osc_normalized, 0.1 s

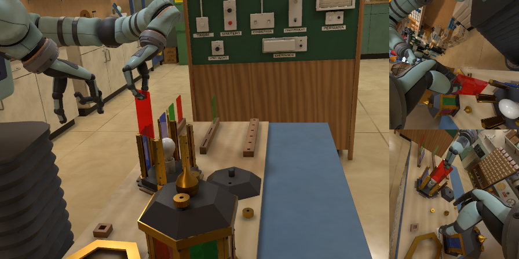R 409 -250 289, 0 0 -100, 80 60 0, 40, tips 13 3 104, 13 75 105, 5 37 62. L 487 -57 266, 11 -18 -98, 70 71 -5, 0, tips 13 -34 104, 17 -44 105, 4 -44 105. Base. Camera 665 -912 491, -6 93 -35, 100 4 -8

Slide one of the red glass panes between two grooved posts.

[0.000, 0.000, 0.000, 0.000, 0.000, 0.000, 0.00, 0.000, 0.000, 0.000, 0.000, 0.000, 0.000, 0.000, 0.000, 0.000, 0.002, 0.000, -0.002, 0.000, 0.000, 0.000, 1.00, 0.000, 0.000, 0.000, 0.000, 0.000, 0.000, 0.000, 0.000, 0.000, 0.000, 0.000, 0.000]
